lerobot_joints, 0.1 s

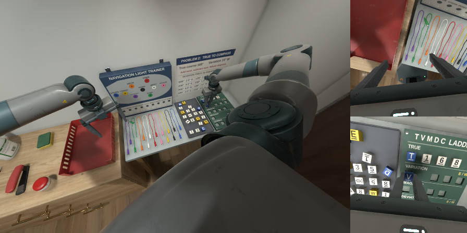R joints 53 85 -89 91 85 -54 32, 398 -664 47, 0 0 -100, -42 -91 0, 25. L joints 86 14 -95 98 -95 84 -95, 560 -21 222, 0 0 -100, 0 -100 0, 128. Torso joints 856. Base. Camera 109 -53 751, 43 -39 -81, -67 -74 0
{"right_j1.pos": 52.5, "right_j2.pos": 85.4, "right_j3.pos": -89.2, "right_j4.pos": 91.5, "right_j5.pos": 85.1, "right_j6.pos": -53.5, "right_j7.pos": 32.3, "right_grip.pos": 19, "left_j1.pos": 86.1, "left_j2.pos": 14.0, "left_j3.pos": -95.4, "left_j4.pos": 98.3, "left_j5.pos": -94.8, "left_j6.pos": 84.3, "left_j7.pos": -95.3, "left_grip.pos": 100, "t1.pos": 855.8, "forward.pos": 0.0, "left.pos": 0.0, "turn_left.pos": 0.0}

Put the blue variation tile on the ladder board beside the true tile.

{"right_j1.pos": 52.3, "right_j2.pos": 85.3, "right_j3.pos": -89.4, "right_j4.pos": 91.4, "right_j5.pos": 85.1, "right_j6.pos": -53.1, "right_j7.pos": 32.4, "right_grip.pos": 0, "left_j1.pos": 86.1, "left_j2.pos": 14.0, "left_j3.pos": -95.4, "left_j4.pos": 98.3, "left_j5.pos": -94.8, "left_j6.pos": 84.3, "left_j7.pos": -95.3, "left_grip.pos": 100, "t1.pos": 855.8, "forward.pos": 0.1, "left.pos": 0.1, "turn_left.pos": 0.0}
